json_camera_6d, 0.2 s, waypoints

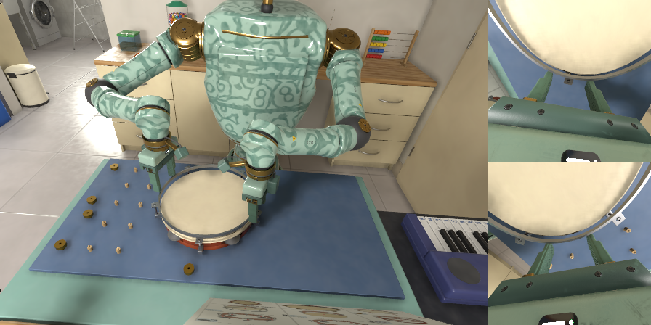R -227 49 760, -5 78 62, -35 56 -75, 62. L 35 118 688, -1 79 61, 35 -57 75, 61. Base. Camera 603, 5 -78 -62
{"right": {"position": [-0.227, 0.049, 0.760], "rotation": [0.934, 0.259, -0.248, -0.354, 0.563, -0.747], "gripper": 0.062}, "left": {"position": [0.035, 0.118, 0.688], "rotation": [-0.938, -0.221, 0.269, 0.348, -0.567, 0.747], "gripper": 0.061}, "base": [0.000, 0.000, 0.000]}

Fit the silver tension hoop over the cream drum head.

{"right": {"position": [-0.221, 0.056, 0.765], "rotation": [0.935, 0.244, -0.258, -0.353, 0.567, -0.744], "gripper": 0.061}, "left": {"position": [0.029, 0.123, 0.697], "rotation": [-0.937, -0.236, 0.256, 0.347, -0.568, 0.746], "gripper": 0.060}, "base": [0.000, 0.000, 0.000]}
